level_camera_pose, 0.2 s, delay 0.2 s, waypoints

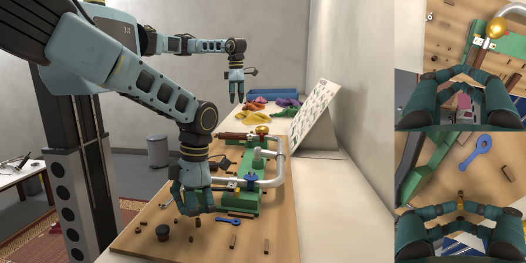R -35 319 469, -12 99 -6, 43 0 -90, 6, tips 19 -11 108, 19 12 108, -19 5 107, -19 -6 107. L 158 159 1042, 0 100 0, -5 0 -100, 0, tips 19 7 128, 19 -3 126, -19 -4 127, -19 6 127. Base. Camera 364, -2 26 96, 100 6 0
R491580367488599494543500410006t500500500i500500500m500500500r500500500 L540540511500600500495500400000t500500500i500500500m500500500r500500500 B500500500

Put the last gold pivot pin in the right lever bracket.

R502568378487599500503500400000t500505496i500491494m500493494r500507495 L540540511500600500495500400004t500504502i500494503m500495502r500504502
